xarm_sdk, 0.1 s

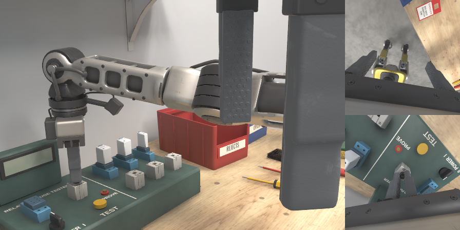R 543 -529 114, 1 0 -100, -15 99 0, 11. L 340 -29 348, 0 0 -100, 0 -100 0, 110. Camera 402 164 412, -7 -96 -26, -100 8 -3
right.set_servo_cartesian([543.0, -528.8, 113.6, -179.9, 0.3, -171.3])
right.set_gripper_position(86)
left.set_servo_cartesian([340.3, -29.3, 347.5, 180.0, 0.0, 0.0])
left.set_gripper_position(850)

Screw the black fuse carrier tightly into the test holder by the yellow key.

right.set_servo_cartesian([542.4, -528.0, 117.1, -179.7, -0.1, -171.3])
right.set_gripper_position(341)
left.set_servo_cartesian([340.4, -29.4, 347.5, 180.0, 0.0, 0.0])
